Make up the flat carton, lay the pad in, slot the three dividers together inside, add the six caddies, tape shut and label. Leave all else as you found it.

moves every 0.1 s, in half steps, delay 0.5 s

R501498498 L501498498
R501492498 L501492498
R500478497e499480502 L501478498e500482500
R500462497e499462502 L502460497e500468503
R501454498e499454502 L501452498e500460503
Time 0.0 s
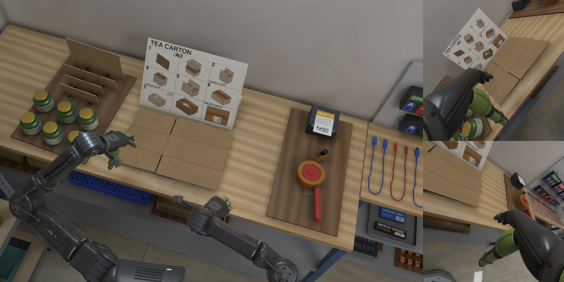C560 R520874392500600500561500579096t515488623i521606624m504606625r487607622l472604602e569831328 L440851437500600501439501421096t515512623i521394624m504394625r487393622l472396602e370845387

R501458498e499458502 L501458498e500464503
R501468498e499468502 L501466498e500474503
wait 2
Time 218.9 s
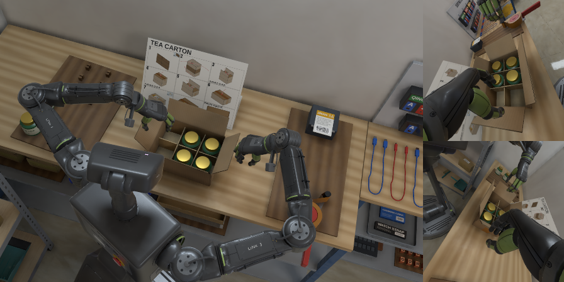C560 R549841429500600500408500540018t515530625i521563625m504563625r488564621l472566609e575801348 L466848466501600500400501491062t515492624i524415625m506415625r490460565l478460557e367810462

L377514523504514501500e471516434
L377518521504516501500e477514441
L376520519503516502500e483512451
L377520518503516502500e488510460
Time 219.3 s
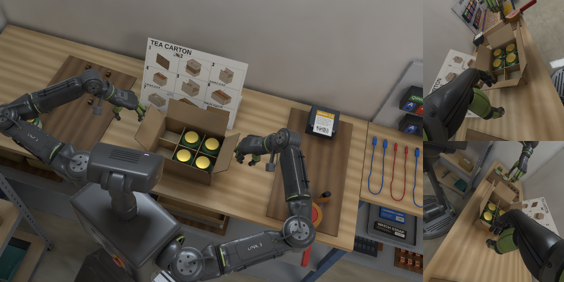C560 R549841429500600500408500540018t515530625i521563625m504563625r488564621l472566609e575801348 L440846475501600500400501492062t515492624i524415625m506415625r490460566l478461559e350813442

L377522518503518502500e492508471
L377522521504518501500e497508485
L377522521504516501500
L376520519505516504500
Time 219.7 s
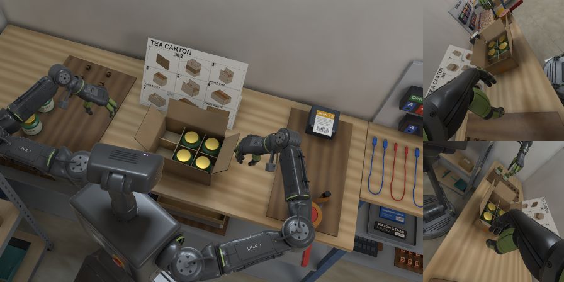C560 R549842429500600500408500540018t515530625i521563625m504563625r488564621l472566609e575801348 L413850481501600502400501501062t515492624i524415625m506415625r490460566l478461559e343817427

L377520518505518504500
L378522519503518502500
L383524520503516502500e512476540
L400536518503510502500e514476544
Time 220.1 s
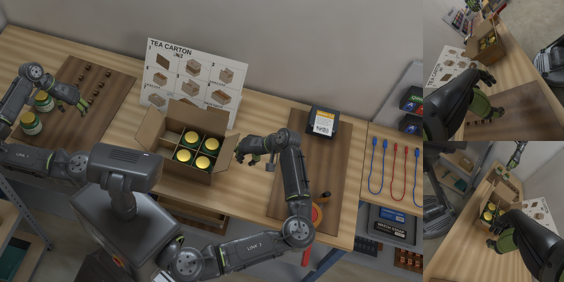C560 R549841429500600500408500540018t515530625i521563625m504563625r488564621l472566609e575801348 L386855485502600504401501513062t515492624i524415625m506415625r490460566l478461559e342819421

L420546514502506504500e517494546
L444546510
L464538507
L482522504
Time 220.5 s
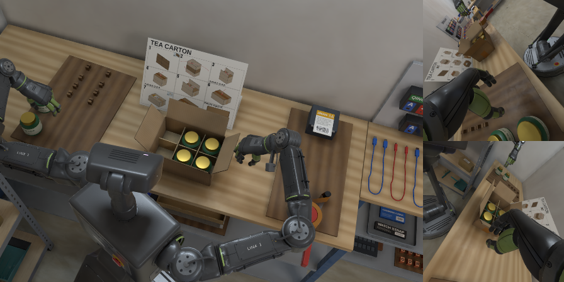C560 R549841429500600500408500540018t515530625i521563625m504563625r488564621l472566609e575801348 L359860489502600507403501525062t515492624i524415625m506415625r490460566l478461559e342818424

hold
hold
L501496498
hold
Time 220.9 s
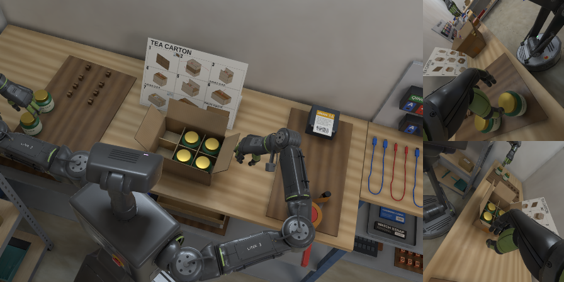C560 R549841429500600500408500540018t515530625i521563625m504563625r488564621l472566609e575801348 L340869492503600508405500530062t515492624i524415625m506415625r490460566l478461559e345816432

L501500498
L500512497
L500524497
L500528497
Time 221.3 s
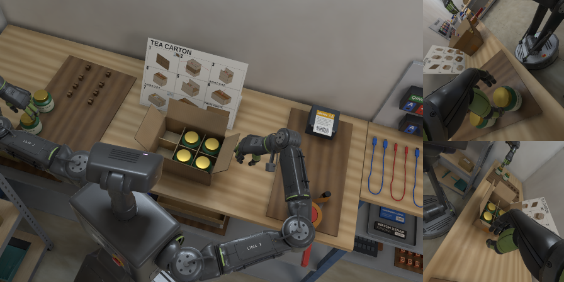C560 R549841429500600500408500540018t515530625i521563625m504563625r488564621l472566609e575801348 L338872493502600508405499531062t515492624i524415625m506415625r490460566l478461559e346817435

L501526498
L501516496
hold
hold
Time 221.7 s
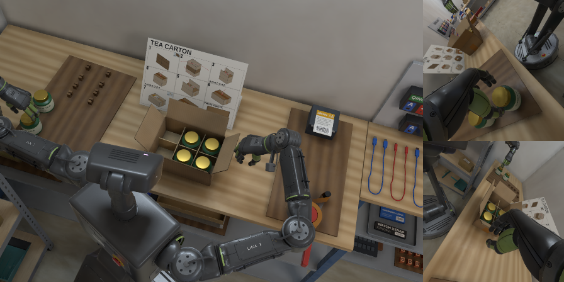C560 R549841429500600500408500540018t515530625i521563625m504563625r488564621l472566609e575801348 L338874493501600508405499530062t515492624i524415625m506415625r490460566l478461559e347817435

hold
hold
Lt500494500i500506500m500506500
Lt500488500i500512500m500512500
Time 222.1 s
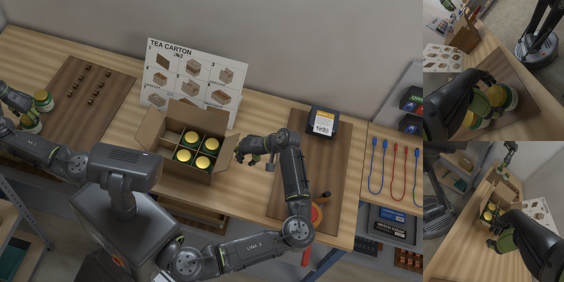C560 R549841429500600500408500540018t515530625i521563625m504563625r488564621l472566609e575801348 L338879493501600508405499531062t515492624i524415625m506415625r490460566l478461559e347819436

Lt500488500i500512500m500512500
L501496498t500489500i500510500m500499500
Lt501495500i499500500m500502499
Lt501487498i499503499m500505498r500500497l501500498
Lt502482497i498506499m500510498
Lt502483497i499508499r500500497l501499497
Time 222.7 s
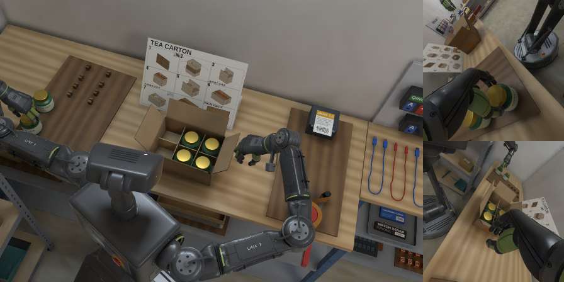C560 R549841429500600500408500540018t515530625i521563625m504563625r488564621l472566609e575801348 L338879493501600508405499530052t515487624i524420625m506419626r490460566l478461559e347819436

L502492497t501482497i499510499m500511498r500500497
L508472496502502501500r500500497l500500498
L521454496502504501500i499510498r500500497l500500498
L561448497500508500500
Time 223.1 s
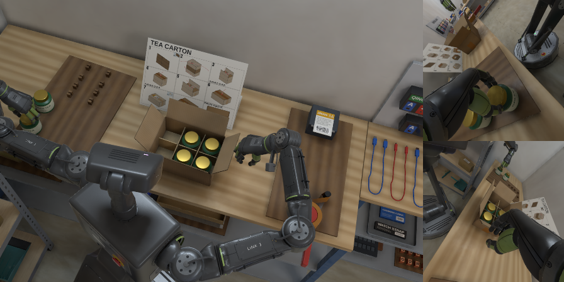C560 R549841429500600500408500540018t515530625i521563625m504563625r488564621l472566609e575801348 L338879493501600508405499530049t514486625i524423626m506420626r490460566l478461559e347819436

L601448498498512499500r500499497l500499498
L618450499500514500500
L621452498501514498500
L621454498501514498500r500499498l500499498
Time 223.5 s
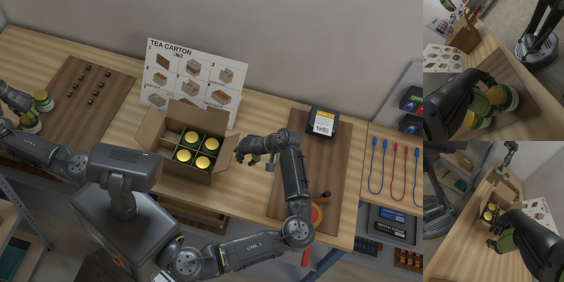C560 R549841429500600500408500540018t515530625i521563625m504563625r488564621l472566609e575801348 L338877493501600508405498531048t515485625i524423626m507421626r490460562l479460556e347818435

L620454500498516499500
L620452500498516499500
L621452498501514498500i499509499r499499499l500500499
L619452497501514498500
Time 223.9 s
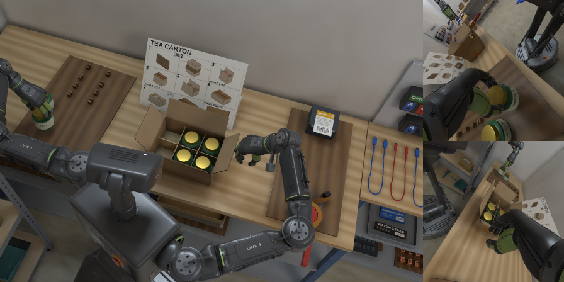C560 R549841429500600500408500540018t515530625i521563625m504563625r488564621l472566609e575801348 L356867493501600508408498538047t515485625i524423625m507422626r490459558l478459553e344816430

L619452497501514498500
L618452499500516500500
L618452499500516500500
L618452499501514498500
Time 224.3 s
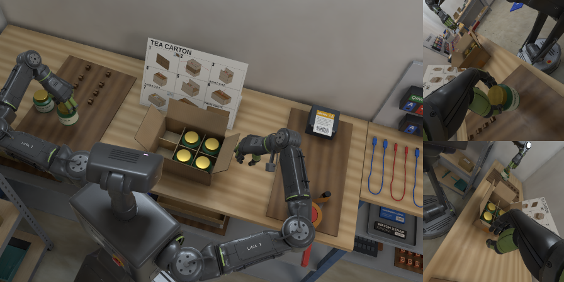C560 R549841429500600500408500540018t515530625i521563625m504563625r488564621l472566609e575801348 L382857494502600508413498549047t515485625i524423625m507422626r490459557l478458551e346815434

L619452497501514498500
L619452497501514498500
L619454494500516500500
L619466484500520500500
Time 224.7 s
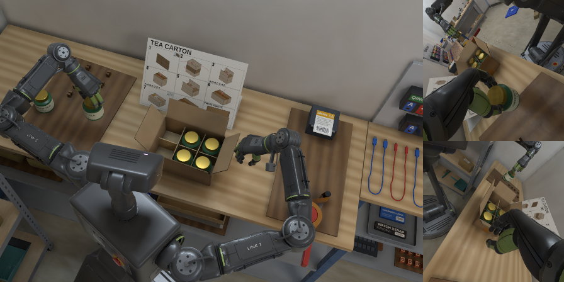C560 R549841429500600500408500540018t515530625i521563625m504563625r488564621l472566609e575801348 L408848494503600508419498558047t515485625i524423626m507422626r490458556l478458551e353813446

L619480471501524498500e583478550
L619492459501526498500e583480543
L614500455501528498500e593482540
L602520458500528500500
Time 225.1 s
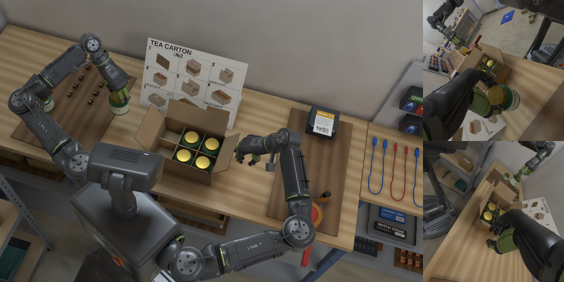C560 R549841429500600500408500540018t515530625i521563625m504563625r488564621l472566609e575801348 L434838494504600508426498567047t515485625i524423626m507422626r490458556l478458551e366810461

L583538466500526500500
L553560478500520497500
L527570488500516497500
L511566493501514498500
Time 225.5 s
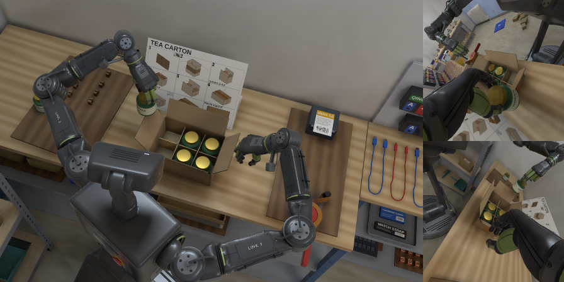C560 R549841429500600500408500540018t515530625i521563625m504563625r488564621l472566609e575801348 L461834489505600507438498579047t515485625i524423626m507422626r490458556l478458551e385805473

L507550495501510498500
L507526495500506500500e513506503
Lt500481497r500499500e507494501
hold
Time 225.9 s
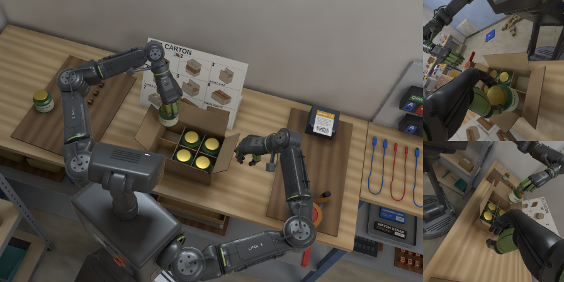C560 R549841429500600500408500540018t515530625i521563625m504563625r488564621l472566609e575801348 L479842483506600505454498589047t515485625i524423626m507422626r490458556l478458551e400806478

hold
L498502499
L498512499
L498522499
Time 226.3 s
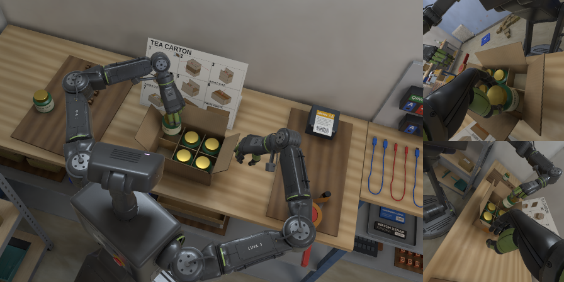C560 R549841429500600500408500540018t515530625i521563625m504563625r488564621l472566609e575801348 L481854482507600505461498592047t515485625i524423626m507422626r490458556l478458551e403810479

L498530499
L500538497
L500544497
L500554497
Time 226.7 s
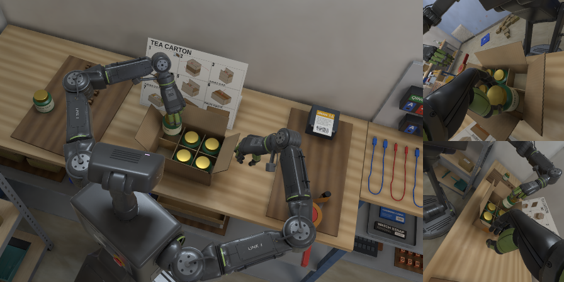C560 R549841429500600500408500540018t515530625i521563625m504563625r488564621l472566609e575801348 L481854482507600505461498592047t514485625i524423626m507422626r490457556l478458551e403810479

L500560497
L500558497
L500548497
L500532497e507508501
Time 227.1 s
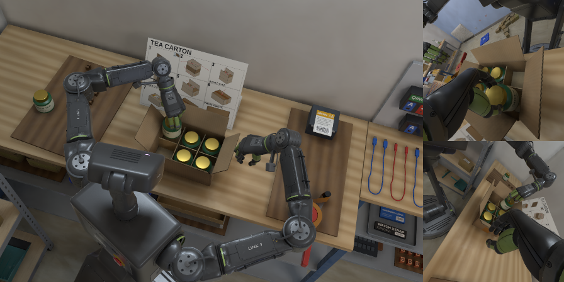C560 R549841429500600500408500540018t515530625i521563625m504563625r488564621l472566609e575801348 L481861482507600505461498592047t514485625i524423626m507422626r490457556l478458551e403813479

L500518497
hold
hold
L500504497500502500500
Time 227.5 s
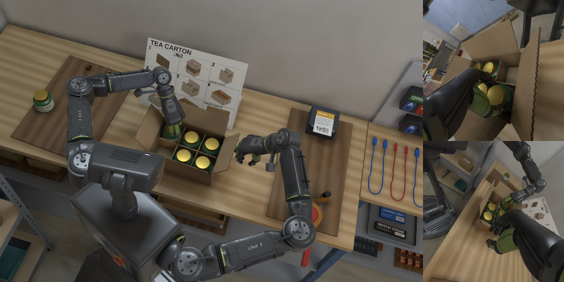C560 R549841429500600500408500540018t515530625i521563625m504563625r488564621l472566609e575801348 L481874482507600505461498592047t514485625i524423626m507422626r490457556l478458551e403818479

hold
L500504497
Lt500486498i500506499m499507498
L500500497t500495500i500502500m500503500
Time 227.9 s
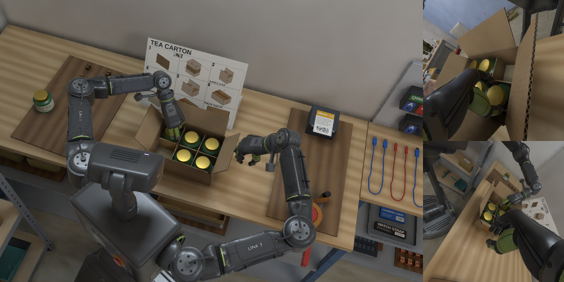C560 R549841429500600500408500540018t515530625i521563625m504563625r488564621l472566609e575801348 L481879482507600505461498592047t514485625i524424625m507422625r490457556l478458551e404819479

L500490497t500501500i500499500m500499500
L500462497t500503500i500497500m500497500
L500428497t500504500i500495500m500495500
L497398498t500506500i500492500m500493500r500502503l501502504
L486382502m500495500r500503504l500501503e492458501
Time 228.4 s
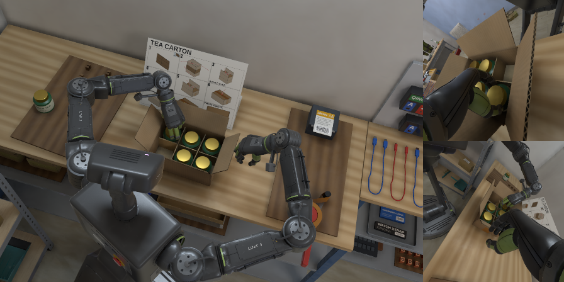C560 R549841429500600500408500540018t515530625i521563625m504563625r488564621l472566609e575801348 L481879482508600505462499592048t514486625i524424625m506422625r490457556l478458551e404819479

L455396515t501502500m500498500r500502506l501502506e472460493
L423422531e451474487
L397454544l500500503e436492481
L386474548500498500500r500500502l500500502e438494479
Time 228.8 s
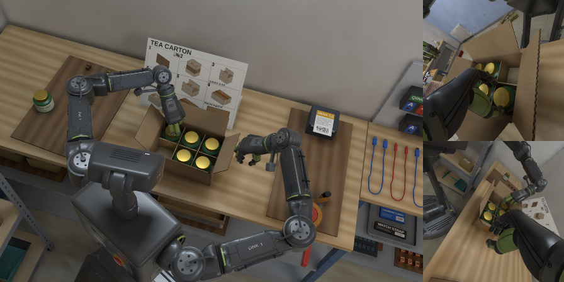C560 R549841429500600500408500540018t515530625i521563625m504563625r488564621l472566609e575801348 L482869482508600505462498593055t514489625i524420626m507418626r490457556l478458551e403817479

L382486547499494502500r500500502
L381492544499488502500i499500500r500500502
L382498540499476502500r500500502l501500501
L380506536499462502500r500500502l501500501
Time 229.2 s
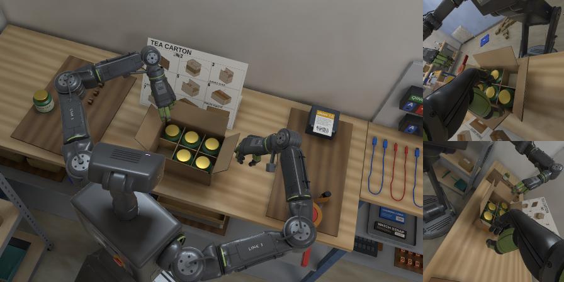C560 R549842429500600500408500540018t515530625i521563625m504563625r488564621l472566609e575801348 L470849487508600505462498592062t515492625i524415626m507415626r490460562l479461557e396809477

L380512530496450502500
L383518525496442502500
L386520525497440500500
L388520526499440502500
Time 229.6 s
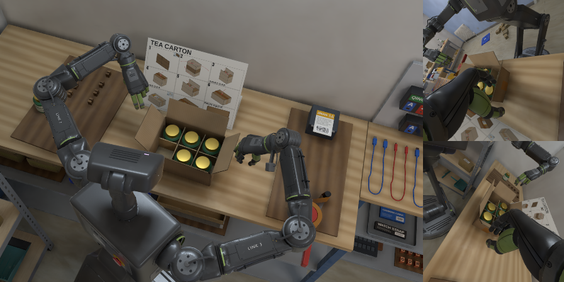C560 R549841429500600500408500540018t515530625i521563625m504563625r488564621l472566609e575801348 L444847498508600505456499590062t515492625i524415626m507415626r490460564l478461558e381809471

L389520525496438502500
L387520524496438502500
Re499500504 L386520525499440502500e468508457
L386520525499440502500
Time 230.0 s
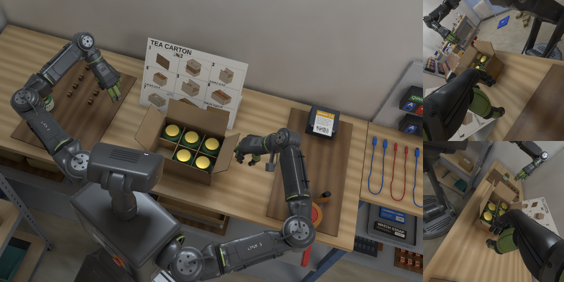C560 R549841429500600500408500540018t515530625i521563625m504563625r488564621l472566609e575801348 L418850504505600505425501566062t515492625i523415626m507415626r490460566l479461559e365811460

L389518525497440500500
L387520524496440502500
L388520526496440502500
L391522526498444503500
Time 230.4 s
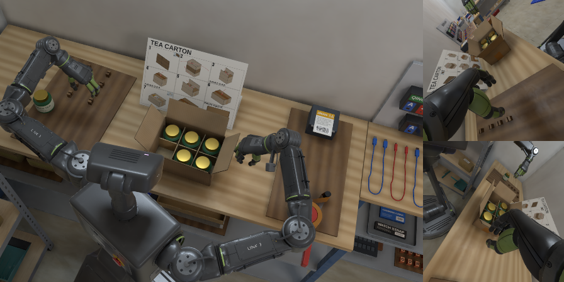C560 R549841429500600500408500540018t515530625i521563625m504563625r488564621l472566609e575801348 L393855510502600503403502526062t515492625i523415626m507415626r490460566l479461559e354811448

L404536522499458502500
L424548516499476502500
L445546512502490501500
L464536507
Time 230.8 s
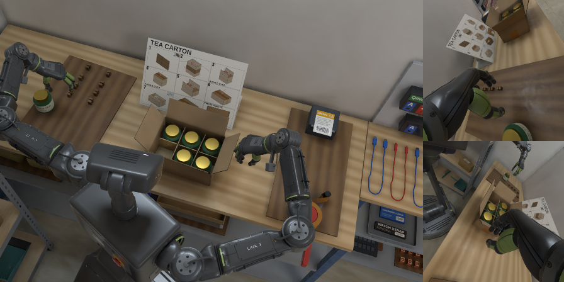C560 R549841429500600500408500540018t515530625i521563625m504563625r488564621l472566609e575801348 L368860516501600501402501480062t515492625i523415626m507415626r490460566l479461559e350812441

L482518504
L496502499
hold
hold
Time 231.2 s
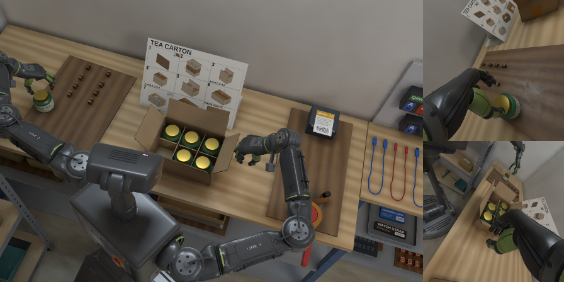C560 R549841429500600500408500540018t515530625i521563625m504563625r488564621l472566609e575801348 L349869521501600499411500455062t515492625i523415626m507415626r490460566l479461559e351813444

hold
hold
hold
L502496494
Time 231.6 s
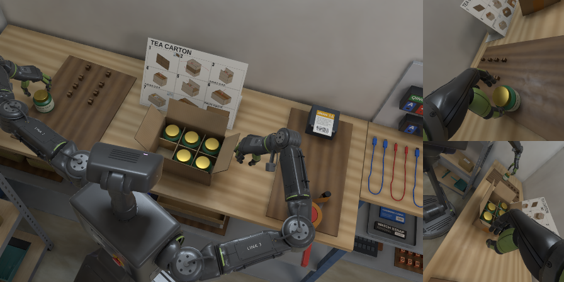C560 R549841429500600500408500540018t515530625i521563625m504563625r488564621l472566609e575801348 L345873522501600500411501454062t515492625i523415626m507415626r490460566l479461559e355814449

hold
hold
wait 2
L504508495
L503520492500500503500
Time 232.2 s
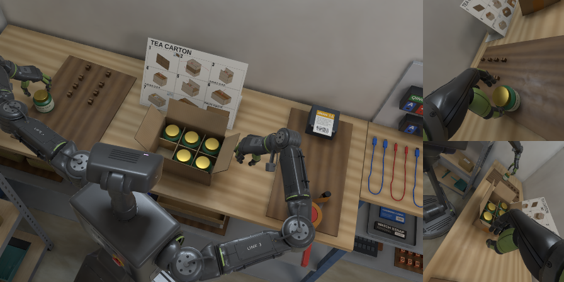C560 R549841429500600500408500540018t515530625i521563625m504563625r488564621l472566609e575801348 L345873522501600500411501454062t515492625i523415626m507415626r490460566l479461559e355814449

L503526492
L501526493
L500514497
hold
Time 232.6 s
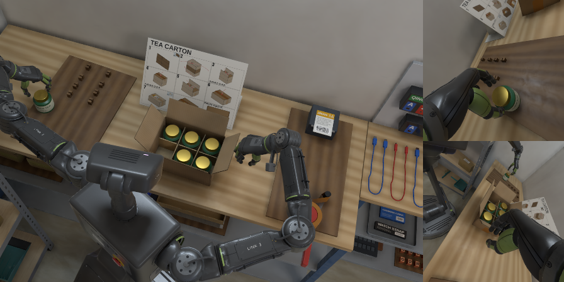C560 R549841429500600500408500540018t515530625i521563625m504563625r488564621l472566609e575801348 L345873521501600500411501454062t515492625i523415626m507415626r490460566l479461559e355814449

hold
hold
hold
hold
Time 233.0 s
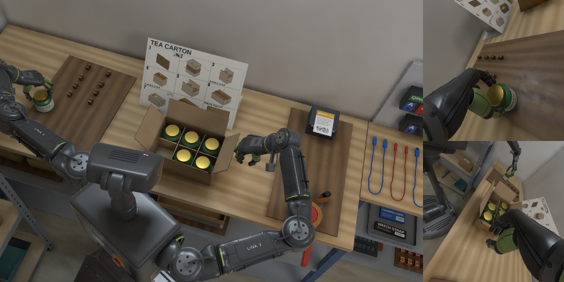C560 R549841429500600500408500540018t515530625i521563625m504563625r488564621l472566609e575801348 L345879521499600500411499454062t515492625i523415626m507415626r490460566l479461559e354815448

L501498496t500489500i500511500m500512500
hold
Lt500490500i500512500m500505500
Lt500499499i500500499m500501499
L501496496t500491498i500502499m500504498r500500498l500500499
Lt501484498i499505499m499508498r500500497l500500497
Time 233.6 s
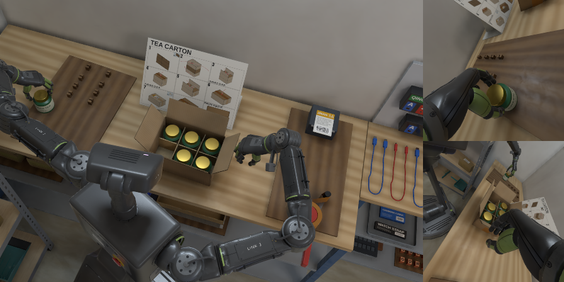C560 R549841429500600500408500540018t515530625i521563625m504563625r488564621l472566609e575801348 L345880521499600500411499454062t515492625i523415626m507415626r490460566l479461559e355815449

Lt501482498i499508499m499509498
L502494497t501482498i499509499m500511498r500500497
L508482493i499510499r500500497l501499498
L516460490l501499498
L532450479498500499500r500500497l501499498
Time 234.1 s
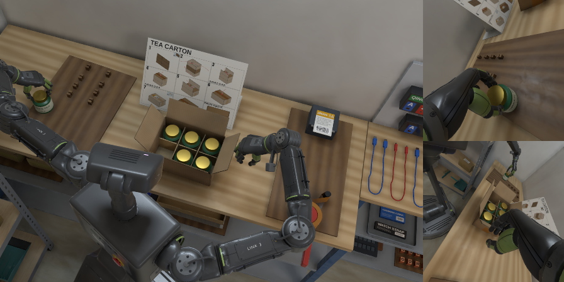C560 R549841429500600500408500540018t515530625i521563625m504563625r488564621l472566609e575801348 L345880521499600500411499454050t515487624i524422625m507421625r490460566l479461559e355815449

L556454468i500508499l500500498
L572460460501500498500t501481497r500499497l500500498
L584458454
L600454447500502500500i499508499r500499498l500499498e474492442
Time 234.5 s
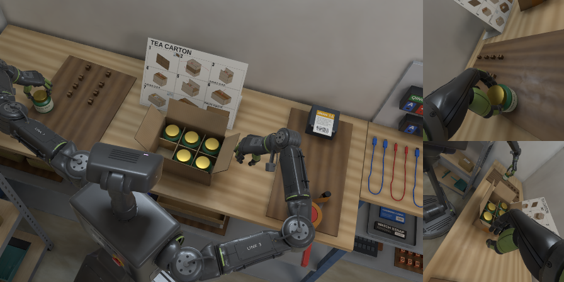C560 R549841429500600500408500540018t515530625i521563625m504563625r488564621l472566609e575801348 L345879521499600500411499454048t516485625i523423625m506422625r490460562l479461556e354815448

L613450441
L615448440
L615448440r500499499l500499499
L615448440
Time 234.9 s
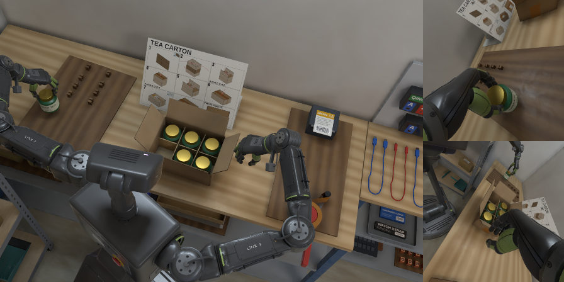C560 R549841429500600500408500540018t515530625i521563625m504563625r488564621l472566609e575801348 L356870515500600500411500454048t515486625i524424625m507422626r490460559l479460553e347812435

L614448439
L613448441500502497500r499499499
L613448441
L613450441
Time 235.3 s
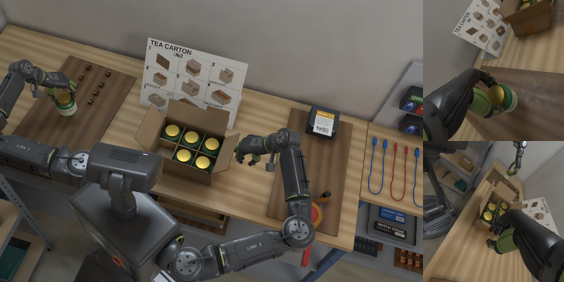C560 R549841429500600500408500540018t515530625i521563625m504563625r488564621l472566609e575801348 L379860504499600500411499455048t516486625i524424626m507422626r490459557l478459552e342809423

L613450441e515498545
L614448442
L616452446500500500500
L618464450
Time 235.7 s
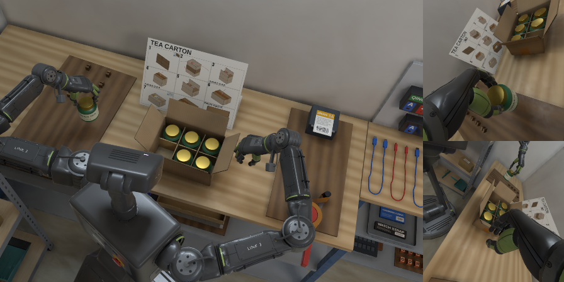C560 R549841429500600500408500540018t515530625i521563625m504563625r488564621l472566609e575801348 L401850493499600500411499455048t516486625i524424626m507422626r490458556l478458551e342805421

L624478452498502499500
L629490456
L626506459
L615522460501500498500
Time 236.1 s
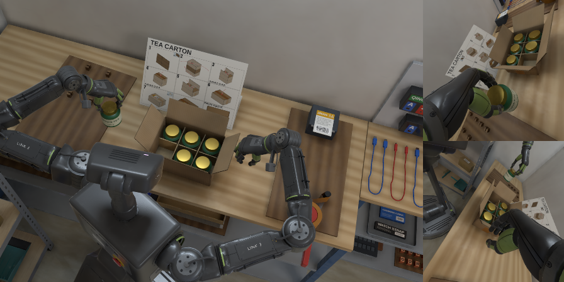C560 R549841429500600500408500540018t515530625i521563625m504563625r488564621l472566609e575801348 L428839480500600501410500456048t516486625i524424626m507422626r490457556l478458551e345803430

L587544469
L552568485
L520576488500502500500
L499568476
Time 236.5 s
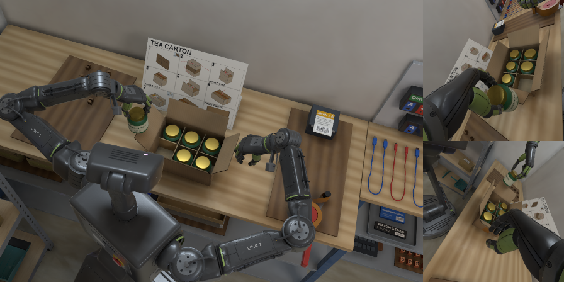C560 R549841429500600500408500540018t515530625i521563625m504563625r488564621l472566609e575801348 L455834470500600500409500458048t516486625i524424626m507422626r490457556l478458551e361809456

L491544473
L494518482
hold
hold
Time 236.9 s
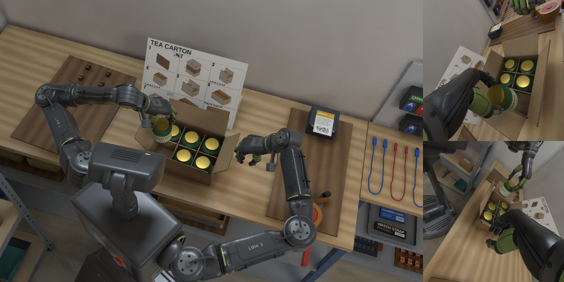C560 R549842429500600500408500540018t515530625i521563625m504563625r488564621l472566609e575801348 L475844465500600500409500458048t516486625i524424626m507422626r490457556l478458551e381818471

hold
hold
L498496499
L497496500
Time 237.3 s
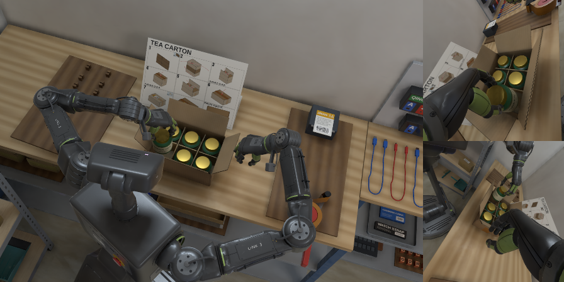C560 R549841429500600500408500540018t515530625i521563625m504563625r488564621l472566609e575801348 L474854461500600500409500458048t516486625i524424626m507422626r490457556l478458551e379821470

hold
hold
hold
L501506498e504496501
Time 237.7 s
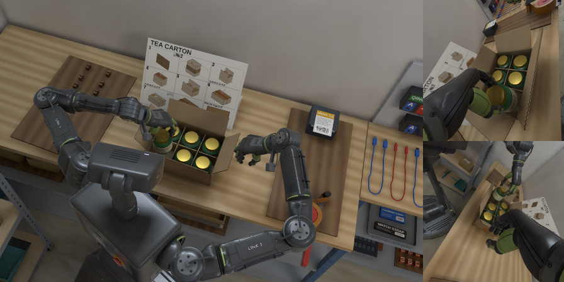C560 R549841429500600500408500540018t515530625i521563625m504563625r488564621l472566609e575801348 L474855461500600500409500459048t516486625i524424626m507422626r490457556l478458551e379821470

L503516500500498500500
L503528500
L501542498
L501556498
L500564497
